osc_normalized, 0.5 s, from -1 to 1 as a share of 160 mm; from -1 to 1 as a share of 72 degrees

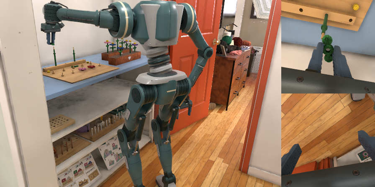R 106 -340 502, 0 0 -100, -1 100 0, 110. L 528 470 1050, 21 8 -97, -37 93 0, 19. Base. Camera -1077 773 1283, 80 -49 -36, -52 -85 1

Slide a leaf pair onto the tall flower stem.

[0.000, 0.000, 0.000, 0.000, 0.000, 0.000, -1.00, -0.017, -0.102, -0.069, 0.051, 0.014, -0.236, 1.00, 0.000, 0.000, 0.000]
